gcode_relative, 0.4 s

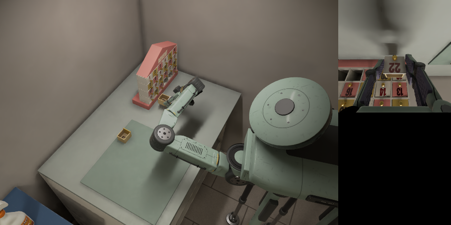R 638 -392 85, 59 -15 -79, 25 97 1, 49. Base. Camera 352 644 1255, 18 -62 -76, -97 -26 -1

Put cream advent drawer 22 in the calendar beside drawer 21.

G91 G1 X-14.5 Y-92.3 Z-3.6 A-0.1 B0.0 C0.3 S40.1
